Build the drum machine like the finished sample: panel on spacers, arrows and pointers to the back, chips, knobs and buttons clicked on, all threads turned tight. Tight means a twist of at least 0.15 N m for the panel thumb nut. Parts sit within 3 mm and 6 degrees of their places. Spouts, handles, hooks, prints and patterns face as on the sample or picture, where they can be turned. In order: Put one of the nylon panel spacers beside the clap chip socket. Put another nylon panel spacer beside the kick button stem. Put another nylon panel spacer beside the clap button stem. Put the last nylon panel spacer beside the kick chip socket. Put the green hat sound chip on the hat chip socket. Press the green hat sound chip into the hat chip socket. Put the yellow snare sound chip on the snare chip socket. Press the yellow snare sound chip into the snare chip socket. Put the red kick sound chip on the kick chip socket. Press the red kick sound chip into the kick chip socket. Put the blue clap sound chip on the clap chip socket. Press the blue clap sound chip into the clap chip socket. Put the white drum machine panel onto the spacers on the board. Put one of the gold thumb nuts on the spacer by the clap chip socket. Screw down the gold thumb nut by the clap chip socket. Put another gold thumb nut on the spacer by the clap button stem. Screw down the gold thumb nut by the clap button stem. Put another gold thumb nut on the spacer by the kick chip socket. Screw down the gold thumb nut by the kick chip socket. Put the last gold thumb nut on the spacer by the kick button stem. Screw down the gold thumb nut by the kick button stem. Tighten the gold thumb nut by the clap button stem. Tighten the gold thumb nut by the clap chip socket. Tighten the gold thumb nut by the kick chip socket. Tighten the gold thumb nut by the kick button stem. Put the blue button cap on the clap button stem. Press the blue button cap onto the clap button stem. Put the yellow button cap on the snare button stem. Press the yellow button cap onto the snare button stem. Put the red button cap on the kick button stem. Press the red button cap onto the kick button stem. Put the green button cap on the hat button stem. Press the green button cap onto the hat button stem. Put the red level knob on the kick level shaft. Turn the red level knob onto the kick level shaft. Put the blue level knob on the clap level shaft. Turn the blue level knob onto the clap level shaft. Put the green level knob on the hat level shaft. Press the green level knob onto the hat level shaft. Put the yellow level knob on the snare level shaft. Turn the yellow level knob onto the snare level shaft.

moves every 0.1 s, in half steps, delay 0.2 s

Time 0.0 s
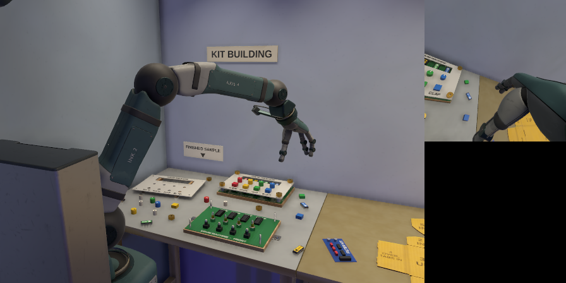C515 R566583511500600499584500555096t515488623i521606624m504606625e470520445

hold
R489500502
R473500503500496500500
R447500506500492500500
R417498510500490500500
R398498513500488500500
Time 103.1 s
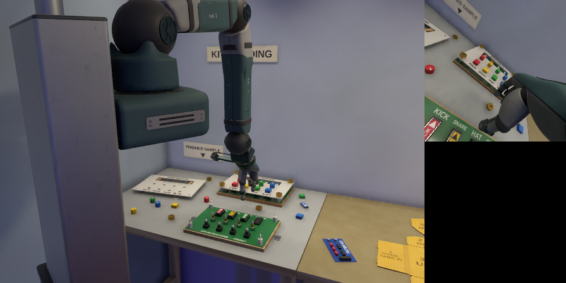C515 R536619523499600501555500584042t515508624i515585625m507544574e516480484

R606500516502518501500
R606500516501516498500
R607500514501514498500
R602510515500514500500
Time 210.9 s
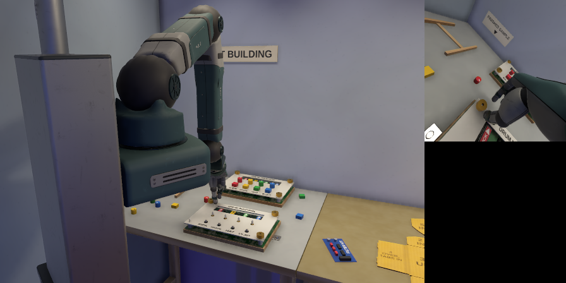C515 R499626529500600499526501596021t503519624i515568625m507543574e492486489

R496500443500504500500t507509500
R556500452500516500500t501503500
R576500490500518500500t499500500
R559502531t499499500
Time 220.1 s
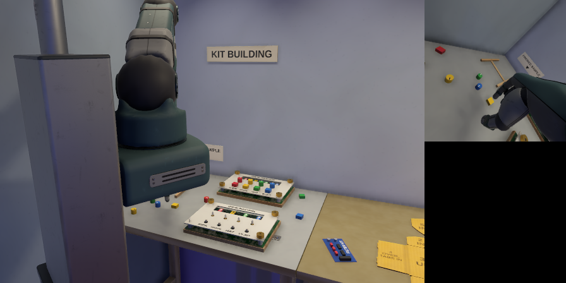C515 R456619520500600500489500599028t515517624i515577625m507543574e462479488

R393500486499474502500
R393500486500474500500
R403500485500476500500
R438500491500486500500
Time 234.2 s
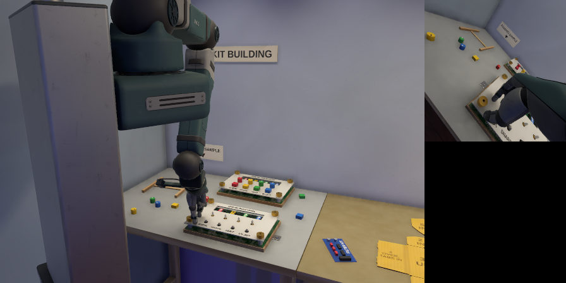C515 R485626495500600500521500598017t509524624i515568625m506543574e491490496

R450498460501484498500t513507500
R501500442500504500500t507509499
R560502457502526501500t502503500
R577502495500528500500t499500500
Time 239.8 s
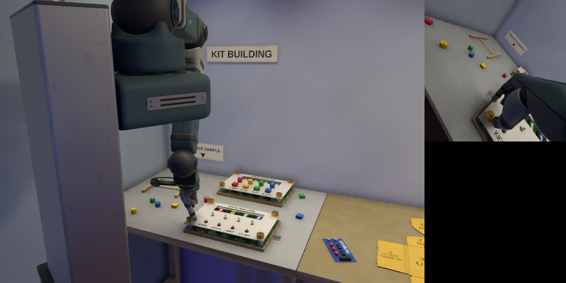C515 R479625495501600500512500599012t496528621i515567625m506543574e482490498

R574504474502530501500t509499501
R571500518500524503500t501500500
R534500549499508502500i499491499
R470498552498486499500t497500500i500498500
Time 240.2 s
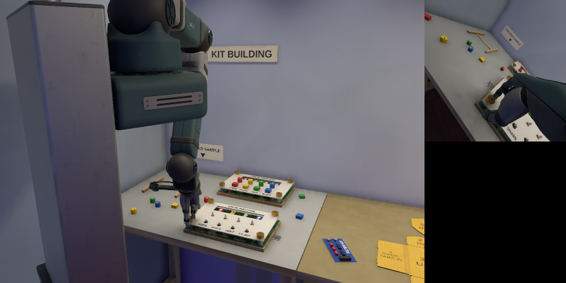C515 R488626491499600500526500597015t517526624i515568625m506543574e492493495

R429498531501474498500
R460498494501486498500i500501500
R508496471502506501500t515511500
R521498473t507509499
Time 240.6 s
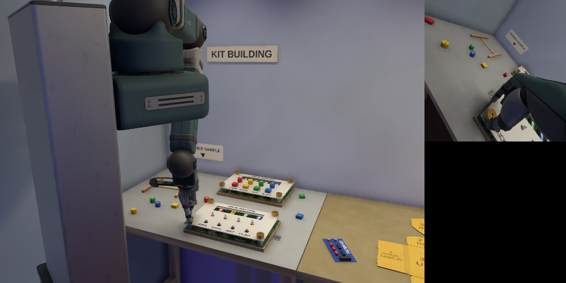C515 R480626495501600500514500599020t512520625i515567626m506543574e484491497

R511500488500504500500t502503500
Rt499500500
hold
Rt498499500
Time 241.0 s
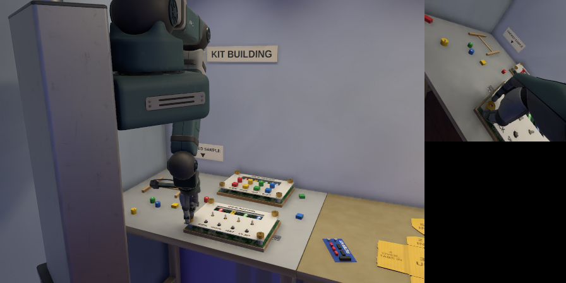C515 R482626492500600500519500598013t517527624i515568626m506543574e487492497

hold
hold
hold
R475500487500492500500
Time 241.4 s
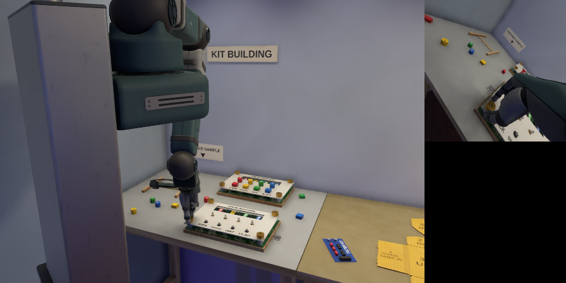C515 R482626492500600500519500598014t515527624i515568626m506543574e487492497

R461502475500488500500
R510502473500506500500
R563500483500526500500
R566500517i499495499
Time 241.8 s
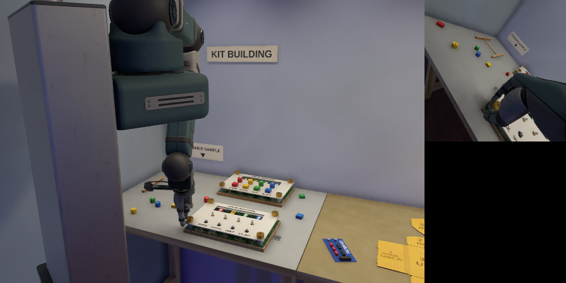C515 R480626488500600500517500599016t515527624i516572626m506543574e485494497

R535500551i499491499
R470500552500486500500i500497500
R423498529501472498500i500499500
R435498481501478498500
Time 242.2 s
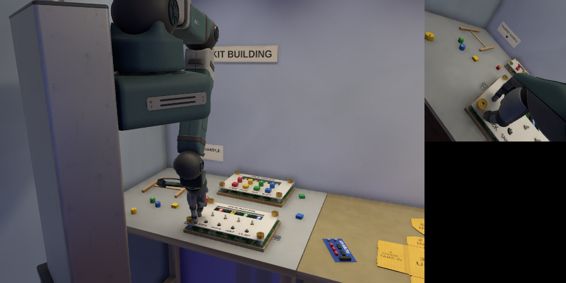C515 R485626495500600500521500598017t509524624i515567626m506543574e489490496

R474498447502494501500t514511500
R532502444499516502500t504505500
R576500473499530502500t501501500
R566502517499522502500t499499500
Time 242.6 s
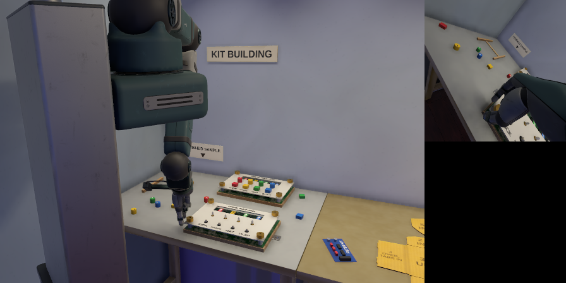C515 R480626488500600500516500599016t516527625i517571626m506543574e485493497

R532500552500506500500t499499500i499491499
R470498552501486498500i499498500
R429498531501474498500
R460498494500486500500t506503500i500501500
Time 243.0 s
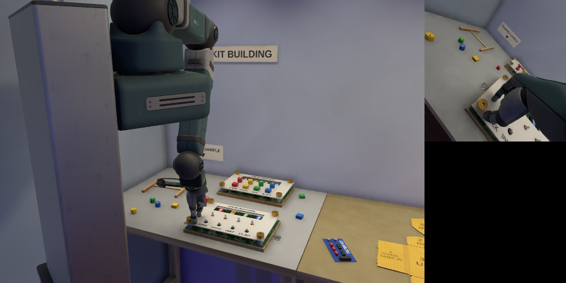C515 R485626495500600500521500598017t509523625i515567626m506543574e489490496

R508498471500506500500t514511500
R522500472500510500500t507509499
Rt502503500
Rt499500500
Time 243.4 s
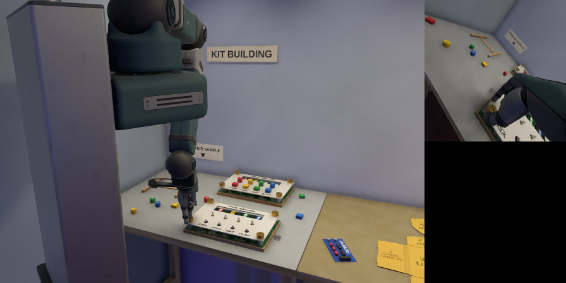C515 R482626492500600500518500598014t517527624i515567626m506543574e487492497

R497500500500500500500
Rt498499500
hold
hold
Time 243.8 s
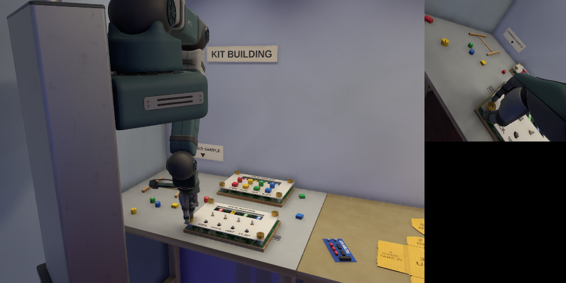C515 R482626492500600500518500598014t516527624i515567626m506543574e487492497

hold
R475500487500492500500
R461502475500488500500
R510502473500506500500
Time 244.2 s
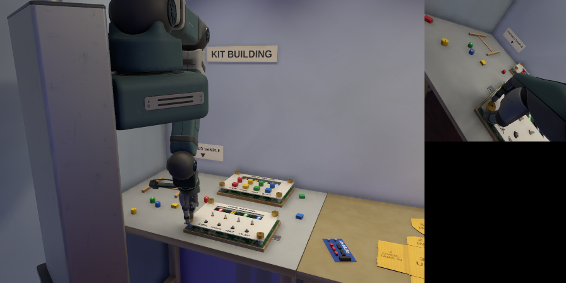C515 R479626490500600500515500599014t515527625i515568626m506543574e485492497

R566500483500526500500
R568500518i499495499
R535500551i500491498
R470500552500486500500i500498499
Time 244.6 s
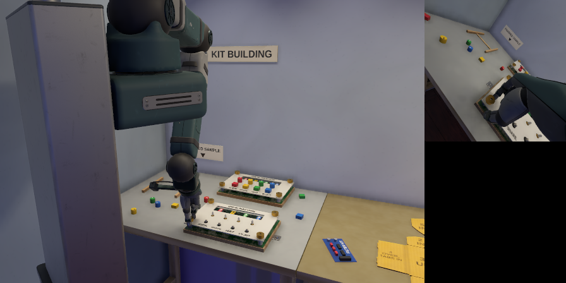C515 R487626490500600500525500597015t515527625i515569626m506543574e492493495

R422500528500472500500
R433498480500478500500t507502500
R474498447502494501500t514511500
R532500444502516501500t504504499
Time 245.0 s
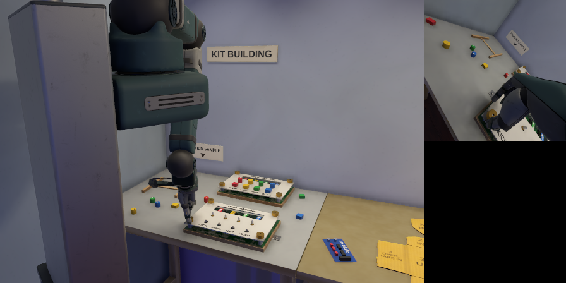C515 R478626494501600500512500599018t512522625i515567625m506543574e482491497

R576500473502530501500
R567502516497522500500t499500500i499496500
R532500552498506499500i500491499
R469498554500486500500i500498500
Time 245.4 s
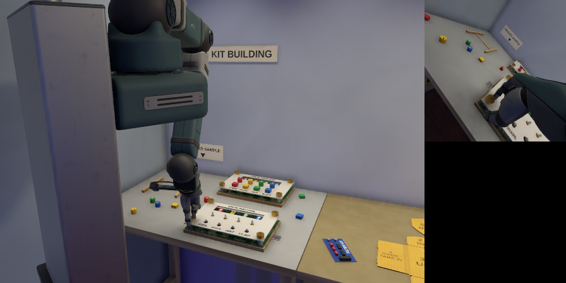C515 R487626489500600500525500597015t516527624i515569625m506543574e492493495

R429500531500474500500
R460498494501486498500
R508496471503506500500t515511500
R522500472t507509499
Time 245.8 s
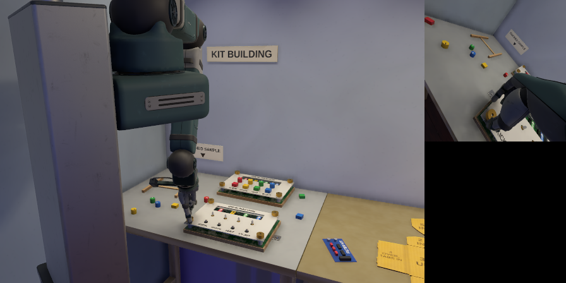C515 R480626494501600500515500599017t514523625i515567625m506543574e484491497

R511500488499504502500t502503500
R501500498t499500500
R498500499500500500500t498498500
Rt498498500
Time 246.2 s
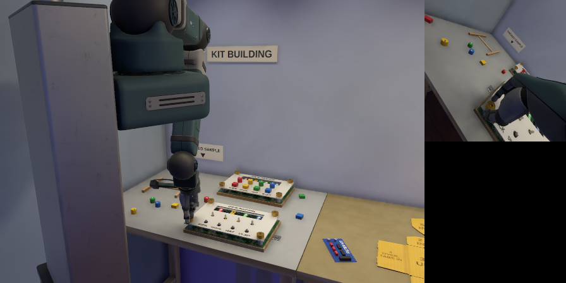C515 R482626492500600500519500598013t517528624i515567625m506543574e487492497

hold
hold
hold
R499488502t500496500i500504500
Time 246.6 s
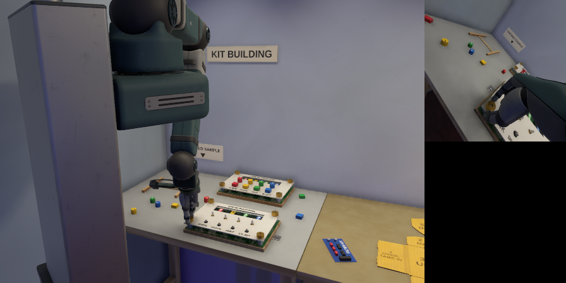C515 R482626491500600500519500598014t516526624i515567625m506543574e487492497

R502476501
R501470498
R500474500
R500484500t500499500
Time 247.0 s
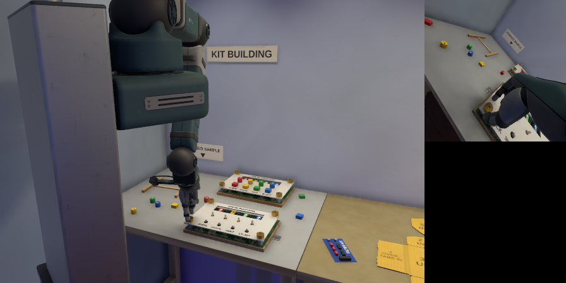C515 R483622492500600500519500598020t515523624i515571625m506543574e487488497

hold
hold
hold
Rt500499500i500502500
Rt500492502i499511502
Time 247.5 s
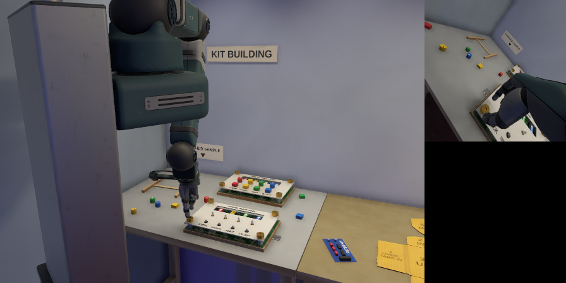C515 R482620492500600500519500598021t515522624i516571625m506543574e487486497

Rt499480502i499523501
Rt500472499i500528498
Rt500475497i501523497
hold
hold
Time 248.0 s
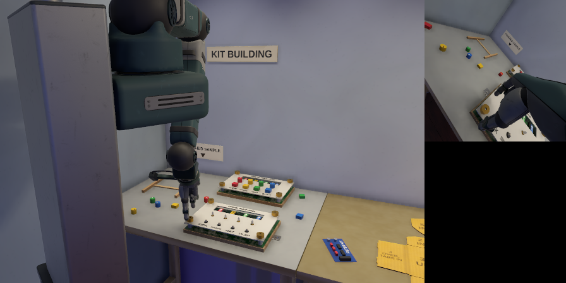C515 R482620492500600500519500598062t515495625i515601625m506543574e487486497

hold
hold
R507494497501500498500t500511501i499489501
R515490496501500496500i499487501
R522488493501500496500t500513500i500487499
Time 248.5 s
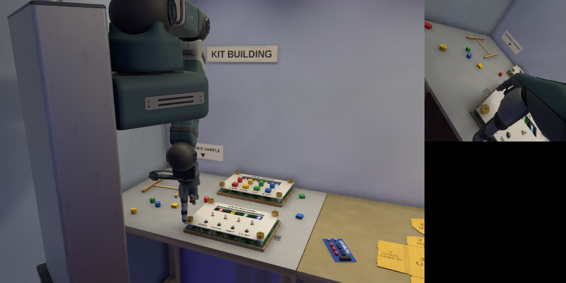C515 R483620492500600500519500598070t515489623i516604624m506543574e488485497

R531490490500502493500t500510495i500489490
R542492488500502490500t500511489i501487483
R552494485500502486500t501512484i501490485
R557496482500502486500t501510487i501491492
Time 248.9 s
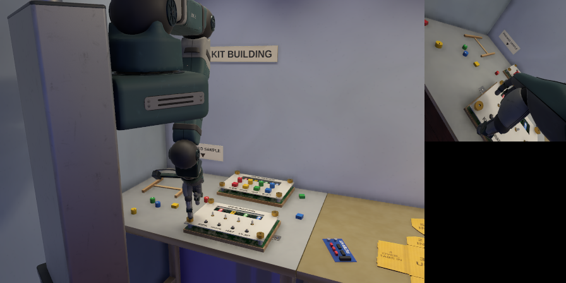C515 R488617490505600500519499598043t515506622i515584620m506543574e494484495

R558498480499502484500t501512492i501492498
R559500478499502484500t500508496i501494497m500500499
R561500477499502484500t500504499i500497500m500501500
R559500475497502483500t500501500m500501500
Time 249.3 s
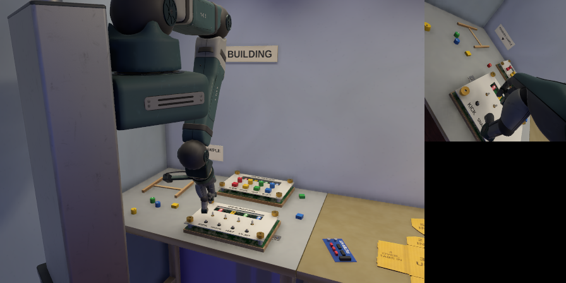C515 R502616486517598500520496598021t517522607i517571607m506543574e506485491

R558500473497502483500m500500501
R557500472497504483500t500501500
R556500469495502482500t501508497i502491496m500499498
R555502468494502484500t500501500i500499500m500500499
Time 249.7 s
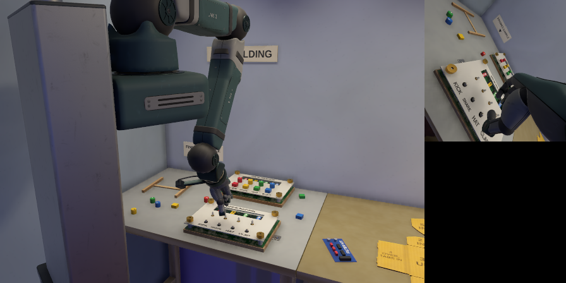C515 R513616481528596498522496598020t517523607i517570608m506544575e518486485

R553502466494504484500
R553506464494504484500t500497501m500500501
R550510464492502484500i500502500
R542518471492502487500
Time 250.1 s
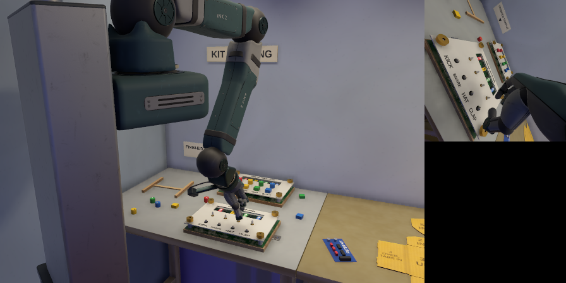C515 R527617473541591493524497597017t517525606i517569608m506544574e528489477

R533524477495502489500
R524530483496502492500
R516532487496502495500
R510528492
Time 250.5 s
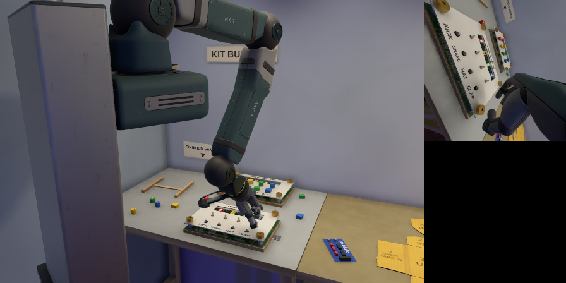C515 R534621468547587489524499597018t517524606i517570608m506543574e533494471

R504522498
R500518500
R500516500
R500514500
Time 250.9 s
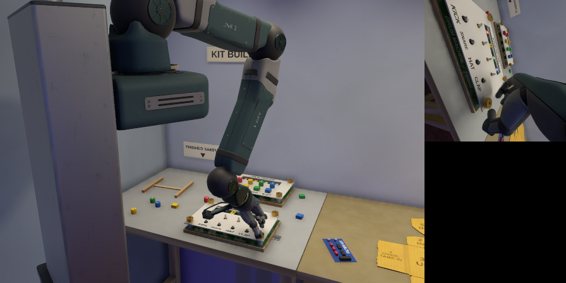C515 R536627467548587488525500597018t517524606i517570608m506543574e534499469

R500510500
R498506499
hold
hold
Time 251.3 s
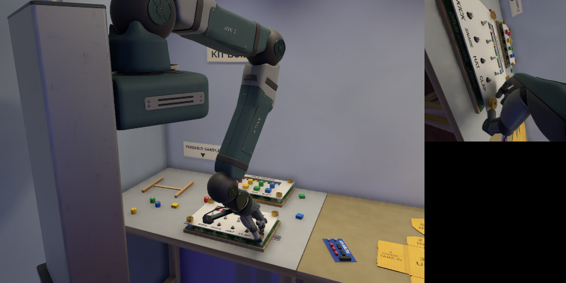C515 R536629467548587488525500597018t517524606i517570608m506543574e534501469

hold
Rt500505500i500495500
hold
Rt501504500i501495500
Ri501495500
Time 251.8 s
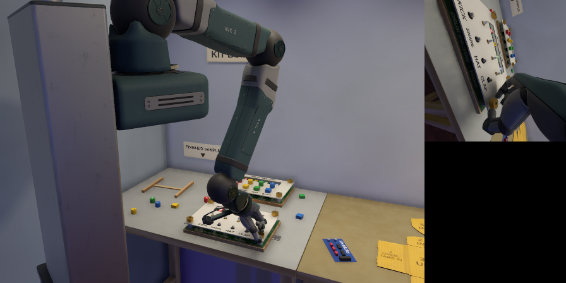C515 R536630467548587488525500597012t517528606i517566608m506543574e534501469

Ri500495500
Rt499496500i500495500
Rt500503498i501496498m500500499
Rt501515494i503487492m500500497
Rt503524488i505479485
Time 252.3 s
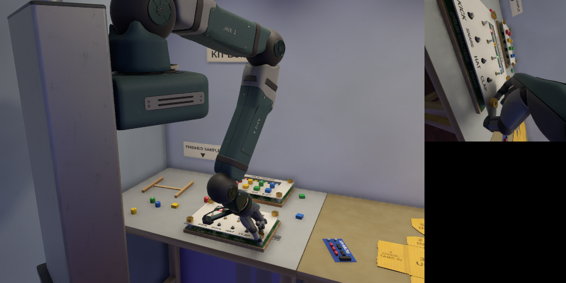C515 R536629467548587488525500597011t517527606i518562608m506543574e534501469

Rt503525487i505477484m500500497
Ri505476483m500500497
Rt504525486m500500497
Rt504526484i506474481m500500497
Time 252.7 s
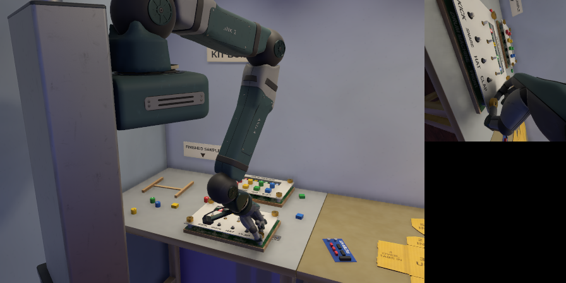C515 R536629467548587488525500597007t517531606i518562608m506543570e534501469

R502500501m500500497
Rt504525484m500500497
R503500500
R503500500501506506500m500500497
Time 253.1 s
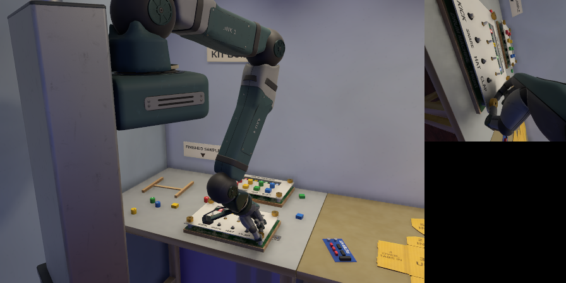C515 R535629467548587488525500597007t517531607i518561609m506544567e533501469

R503500500506518516500
R504502498510528524500
R504502498510532527500t505526483m500501499
R504502498510532524500
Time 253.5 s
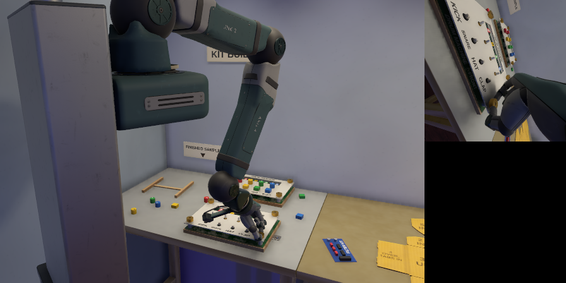C515 R535629467540591487533499594007t515531607i518562609m506544564e535498469

R504504498511532522500
R504504498512532521500
R504504498510528517500
R503504500510524514500t510526481i506475481m500501500
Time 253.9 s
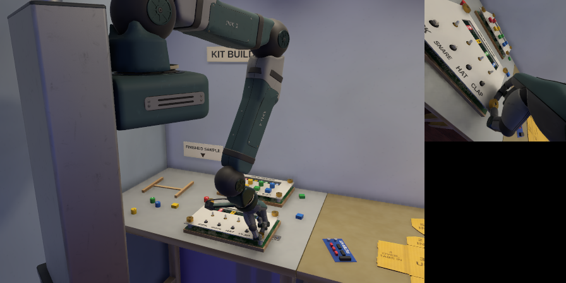C515 R535630467520597488554499584007t512531608i518562608m506544563e536495467

R501504498511524512500
R502504497511524512500
R501504498509522511500
R501504498510522510500
